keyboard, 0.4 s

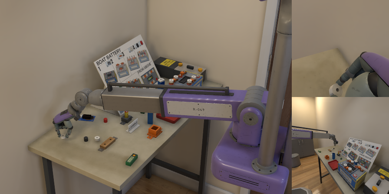R -372 1199 1710, 0 100 1, -99 0 12, 3, tips 15 29 121, 16 63 122, 7 33 78, -8 29 71, -16 30 61. Base. Camera 1245, 0 50 86, 100 0 0

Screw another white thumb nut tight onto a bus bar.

> r3 x3 middle 0 -1 -4 ring 0 -1 -3 little 0 0 -1
